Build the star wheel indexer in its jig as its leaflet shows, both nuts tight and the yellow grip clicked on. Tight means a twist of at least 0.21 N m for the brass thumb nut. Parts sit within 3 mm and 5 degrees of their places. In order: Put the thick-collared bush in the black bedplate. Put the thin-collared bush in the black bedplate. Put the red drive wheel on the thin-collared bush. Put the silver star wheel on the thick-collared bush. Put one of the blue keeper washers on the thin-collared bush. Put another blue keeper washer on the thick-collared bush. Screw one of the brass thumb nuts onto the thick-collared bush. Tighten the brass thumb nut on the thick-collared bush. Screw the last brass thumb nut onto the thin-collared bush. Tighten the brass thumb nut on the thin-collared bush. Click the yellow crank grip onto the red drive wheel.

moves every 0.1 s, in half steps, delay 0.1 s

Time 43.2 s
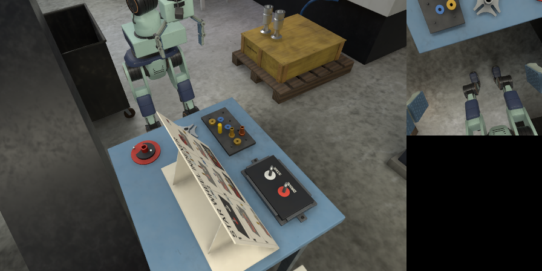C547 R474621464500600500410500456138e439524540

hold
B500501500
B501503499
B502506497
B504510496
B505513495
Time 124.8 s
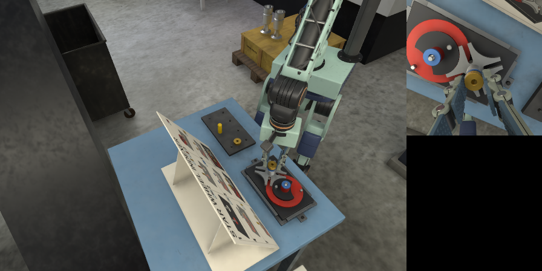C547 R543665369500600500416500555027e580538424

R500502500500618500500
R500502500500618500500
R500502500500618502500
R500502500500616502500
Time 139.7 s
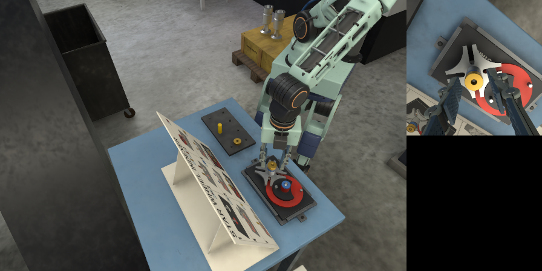C547 R542663369500600500598500481042e604548414

R488462519500472500500
R483470526500458500500
R482480530500446500500
R480488533500438500500
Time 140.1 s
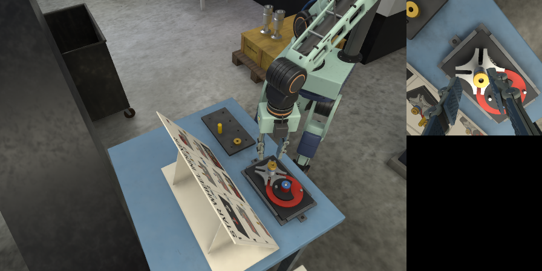C547 R540656373500600500600500505042e601543418

R478492533500434500500
R478496533502436500500
R478500533502436500500
R478504533500436500500
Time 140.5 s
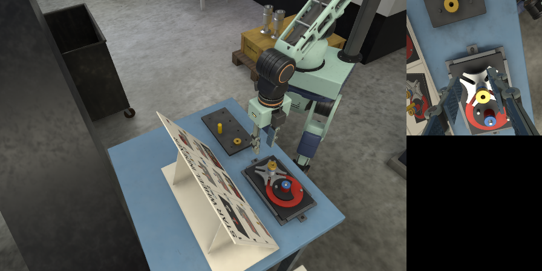C547 R534655381500600500582500557042e593537426

R480508533500436500500
R480510531500436500500
R480510533500436500500
R480512533500436500500
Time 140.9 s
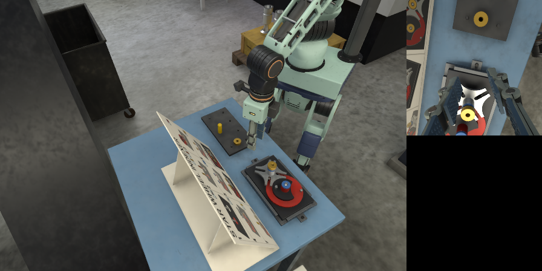C547 R530657388500600500546500589042e586534430

R480514531500436500500
R480516531500436500500
R482516530500436500500
R482516530500436500500
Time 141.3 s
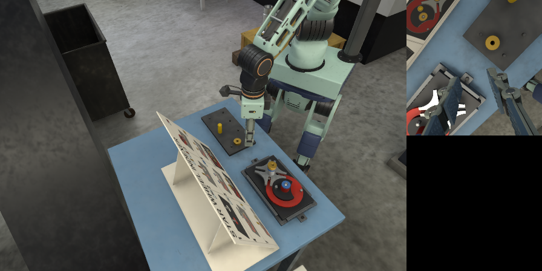C547 R526660394500600500505500600042e581533433

R481518528500436500500e479500506
R481520528500434502500
R483522528500436502500
R483524526500442500500
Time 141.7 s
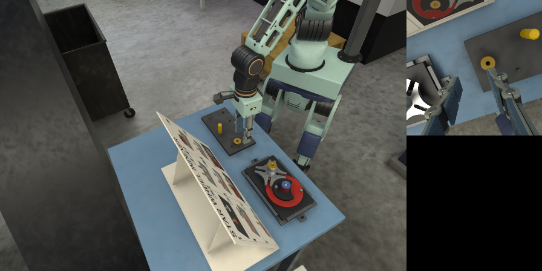C547 R522665401500600500452500588042e574533435

R484530524500450500500
R490532518500464500500
R494528511500480500500
R497518505500492500500
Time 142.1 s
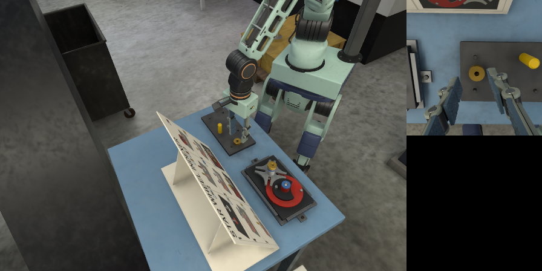C547 R519671405500600500430500571042e568534434

hold
hold
hold
R500516500
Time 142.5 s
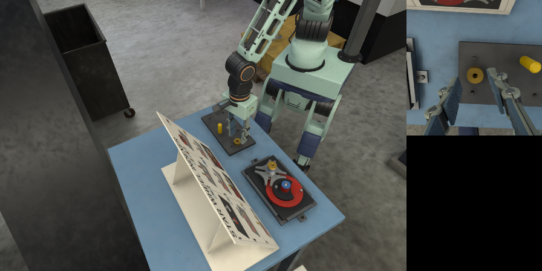C547 R519672405500600500429500570042e568535434

R500532502
R500534502
R500526502
R500514502
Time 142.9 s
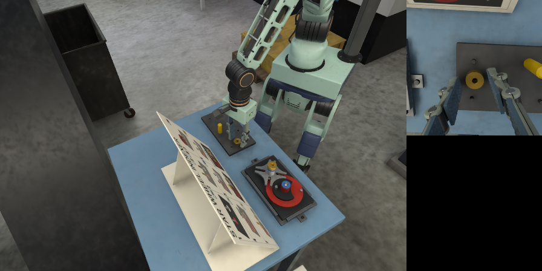C547 R519679406500600500429500570042e565538431

R500506500
hold
hold
R500500500500500500460
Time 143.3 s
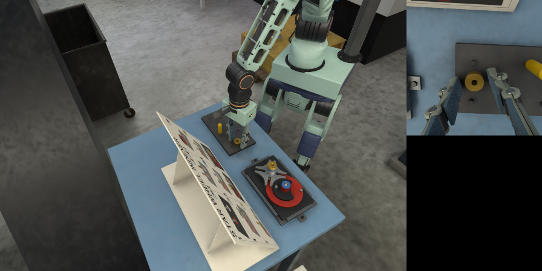C547 R519679406500600500429500571042e564538430

R500500500500500500460
R500500500500500500461
hold
hold
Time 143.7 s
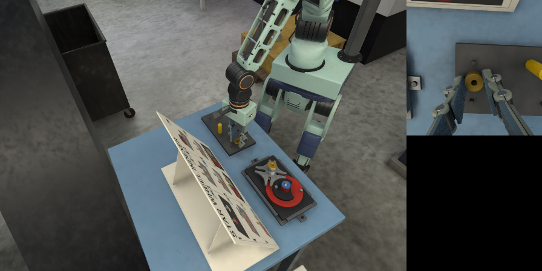C547 R519679406500600500429500571027e564538430

hold
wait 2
R500482500
R502464498500498500500
R508452488500486500500
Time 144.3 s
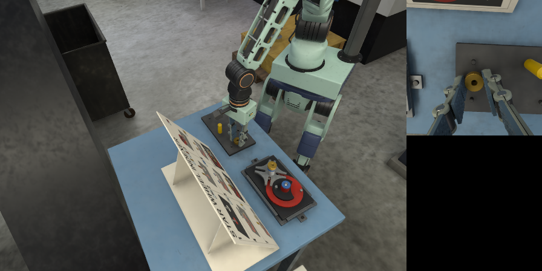C547 R519676406500600500429500570027e566536433

R514450477500470500500
R518456468500452500500
R521464463500440500500
R521472463500436500500
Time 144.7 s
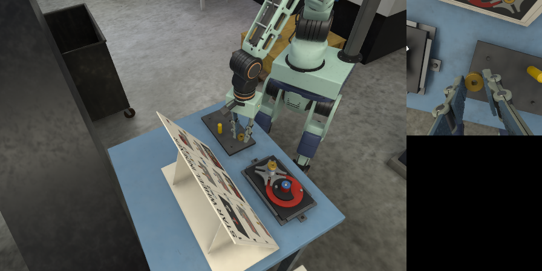C547 R522667400500600500412500548027e570533437

R521476463500434500500
R521478463500434500500
R523480463500434500500
R523480461500434500500
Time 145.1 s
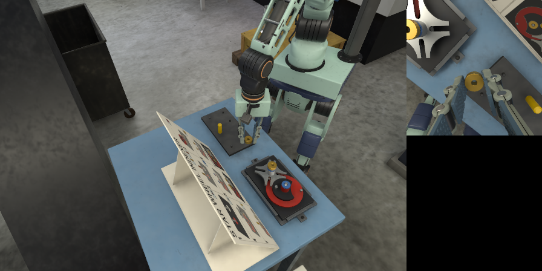C547 R528661391500600500400500494027e571531439

R523480461500434500500
R523480461500434500500e505500495
R523482461500434500500
R524482460500434500500
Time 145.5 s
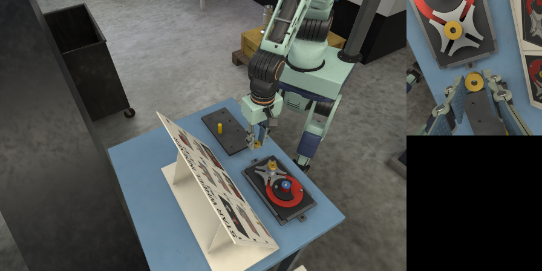C547 R533657382500600500416500446027e572531439

R521484461500434500500
R523484461500434498500
R523484461500434498500
R523486461500434500500
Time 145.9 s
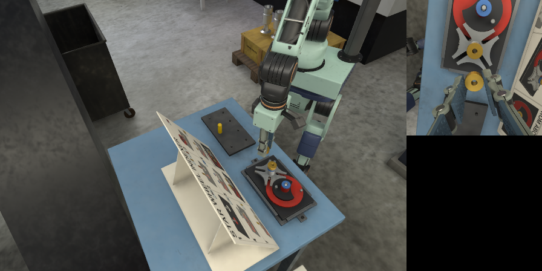C547 R538653374500600500453501412027e571532437

R524488458498434500500
R526490458498434500500
R524492458500434500500
R522496459500434500500
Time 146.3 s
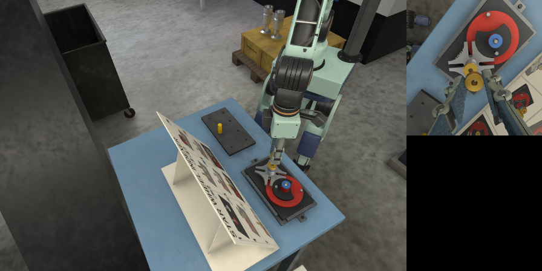C547 R544651365500600500501500400027e570534434

R522502459500436500500
R524512458500442500500
R524520458498448500500
R518528468498466500500
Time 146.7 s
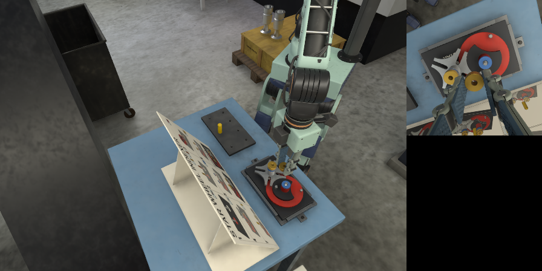C547 R549653356500600500545501411027e567538429

R512530481500482500500e499518476
R506520491e503510485
hold
R500498502498500500500
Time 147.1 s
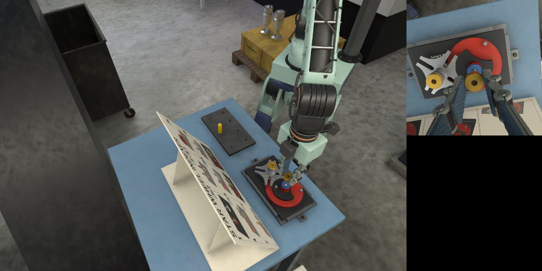C547 R551658353500600501552501414027e567540425

hold
R500500500
R500502498
R500514500
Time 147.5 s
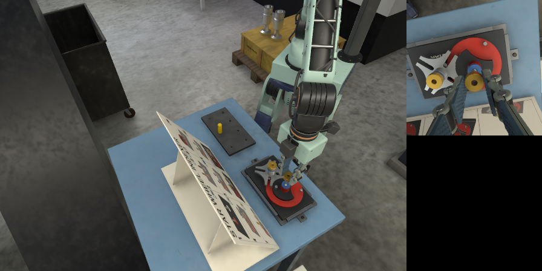C547 R550658353500600500552500414027e567540426

R502526500
R502530500
R502524500
R500518500
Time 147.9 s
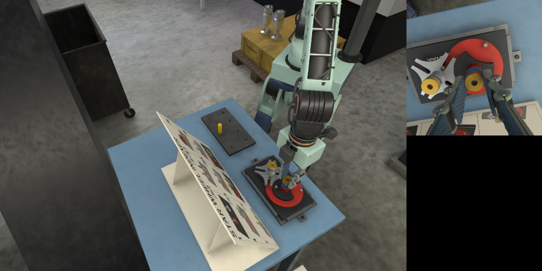C547 R551663353500600500552500414027e566542423

R500514500
R500508500
hold
hold
R500506500500548500500
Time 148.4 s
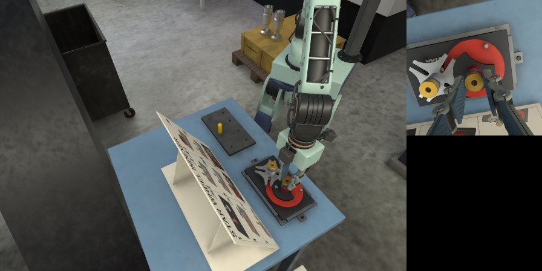C547 R551665353500600500552500414027e566543423

R500504500500598500500
R500504500500616500500
R500504500500620500500
R500504500500620500500e536502485
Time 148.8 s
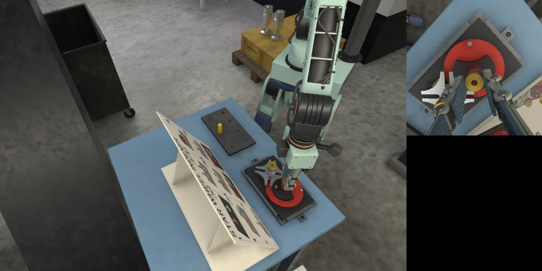C547 R551665353500600500475500403027e572542421

R500504500500620500500
R500504500500620500500
R500504500500618500500
R500504500500620500500e536506486
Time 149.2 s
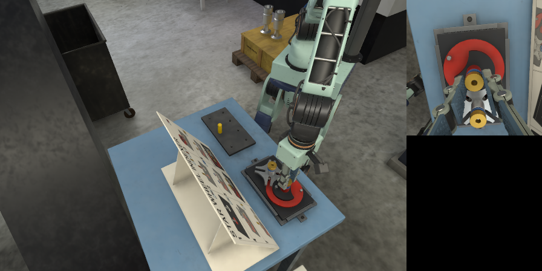C547 R551665353500600500409500458027e579543418

R500504500500620500500
R500504500500620500500
R500504500500620500500
R502502500500618500500
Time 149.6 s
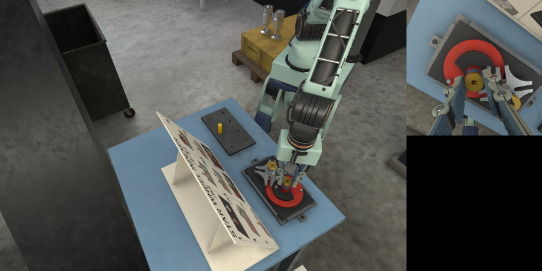C547 R551665353500600500411500545027e586544416

R502502500500620500500e540512486
R502502502500620500500
R502502502500620500500
R502502502500618500500
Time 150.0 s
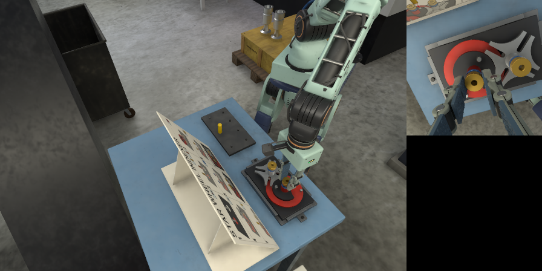C547 R550665353500600500479500598027e593547413

R502502502500620500500
R502502502500620500500e541522481
R502502502500618500500
R502502502500616500500
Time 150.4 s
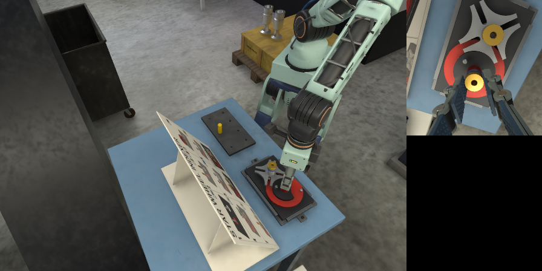C547 R550665353500600500563500578027e601551410

R504502501502618500500
R504502499502618500500
R504502499502610500500e536532485
R504502499500566500500
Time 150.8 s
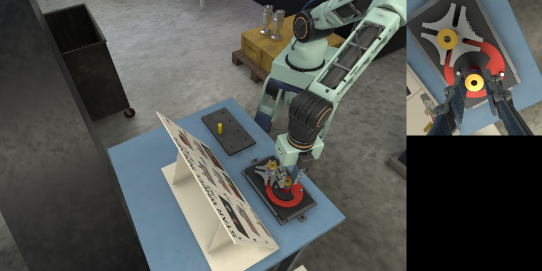C547 R550665353500600500600500501027e609556407

R504502499500522500500
hold
hold
R504502499500500500510
hold
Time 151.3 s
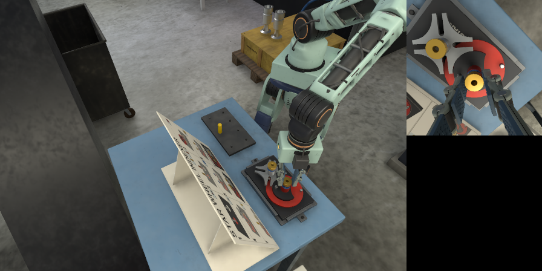C547 R550665353500600500600500491027e610557407

R502502502
hold
R498500500500490500500
R500500500500450500500
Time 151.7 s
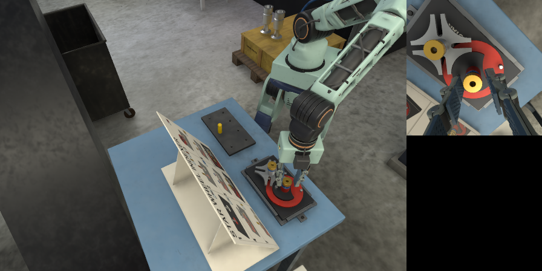C547 R551665353500600500600500492037e610557407

R500500500500406500500
R498498500500388500500
R498498500500384500500
R500500498500380500500e468480511
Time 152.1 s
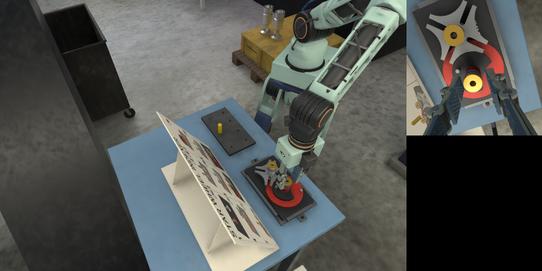C547 R551665353500600500582500557037e603551410

R500500500500382500500
R502500500500382500500
R500498500500384500500
R500498500500382500500
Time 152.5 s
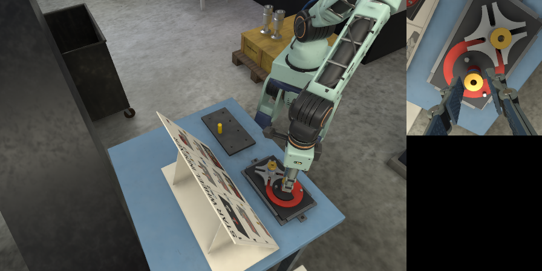C547 R551665353500600500507500600037e595547413

R498500500500382500500
R500500500502384500500e469490510
R500500500502384500500
R500500500500382498500
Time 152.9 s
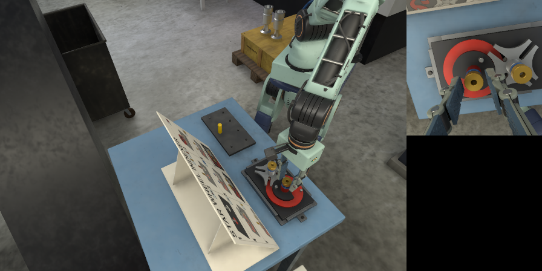C547 R551665353500600501427499568037e588545415

R498498500500382498500
R498500500500382500500e471494510
R500500498500384500500
R502500500500382500500
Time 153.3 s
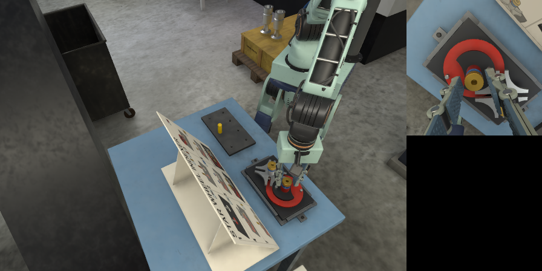C547 R551665353500600501401500486037e581543418

R500498500500382500500
R500500500500382500500
R500500500500384500500
R500500500500382500500e471500510
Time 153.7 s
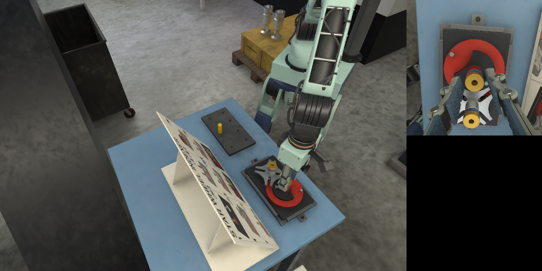C547 R551665353500600500449500414037e573542420

R498500500500382500500
R500500500502382500500
R500500500502390500463
R500500500500432500500
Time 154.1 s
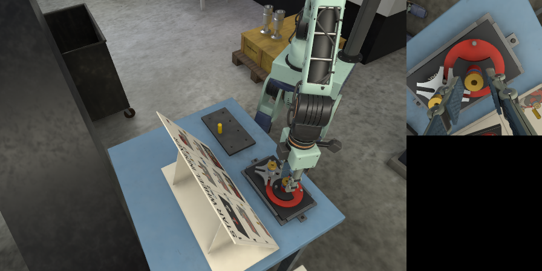C547 R551665353500600501534501406037e566543422

hold
R500500500500496498500
R500500500500508498500
R500500500500550500500
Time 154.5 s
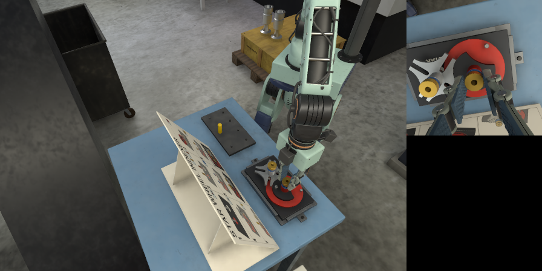C547 R551665353500600501552501415027e565543423

R500500500500594500500e533496491
R500500500498614500500
R502500500500618502500
R502500500500618502500
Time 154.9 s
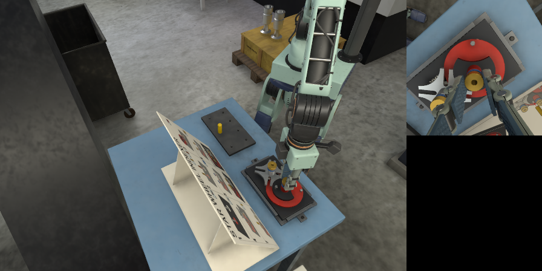C547 R551665353500600500486500401027e572543420

R502500500500618500500
R502500500500618500500
R502500500500616500500
R502500500500618500500e538504486
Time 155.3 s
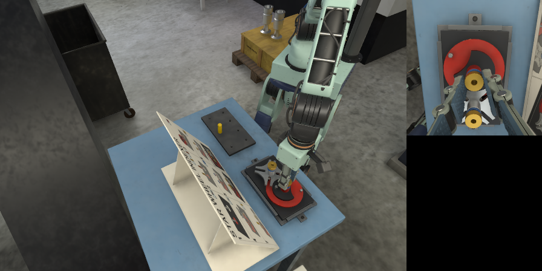C547 R551665353500600501414500449027e579543418

R502500500500618500500
R502500500500618500500
R502502500500618500500
R502502500500618500500
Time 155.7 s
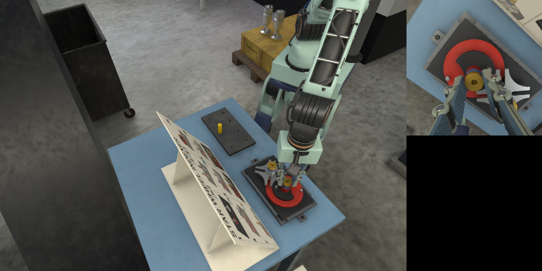C547 R551665353500600500406500535027e586544416

R502502500500618500500
R502502500500618500500e540514486
R502502500500616500500
R502502500500616500500
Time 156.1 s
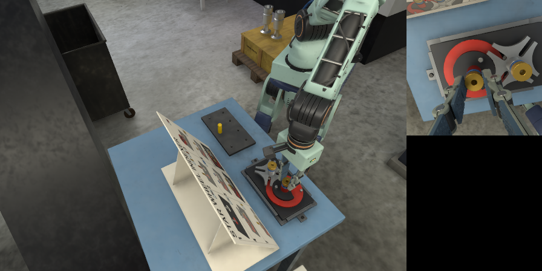C547 R551665353500600500469500595027e594547413

R502502500500618500500
R502502500502618500500
R502502500502618500500e540524484
R502502502500618500500
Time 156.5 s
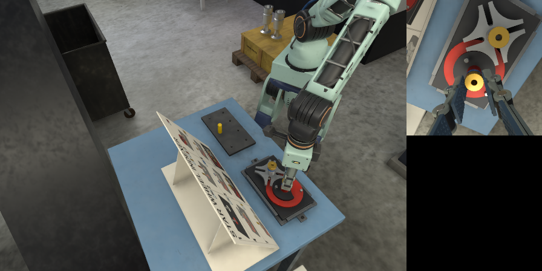C547 R550665353500600500554500584027e601551410

R502502502500620500500
R502502502502618500500
R502502502502608500500
R502502502502568500500e524522489
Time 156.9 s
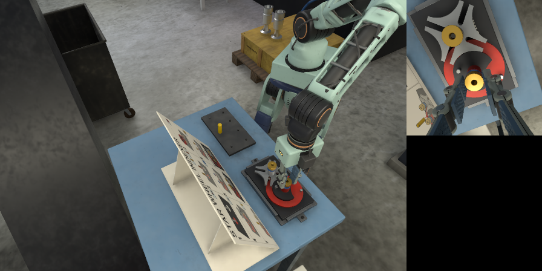C547 R550665353500600500599500512027e608556407

hold
hold
hold
R502502502500500500510
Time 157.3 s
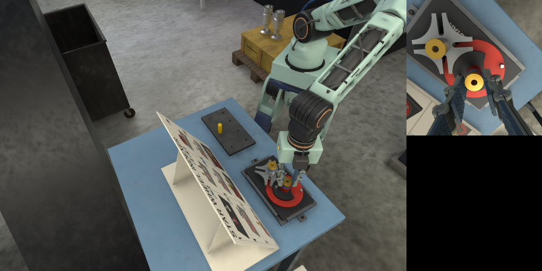C547 R550665353500600500600500491027e610558406

hold
hold
R500500500502498500500
R498500500502472500500
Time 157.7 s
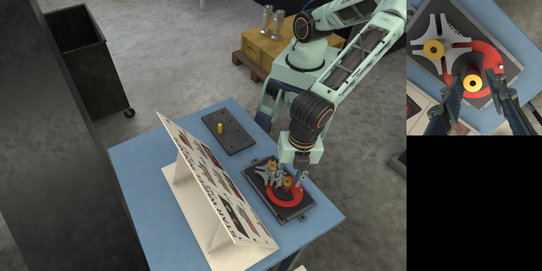C547 R551665353500600500600500491037e610558406

R498500500500426500500
R498500500500394500500
R500500500500382500500
R500500500500382500500
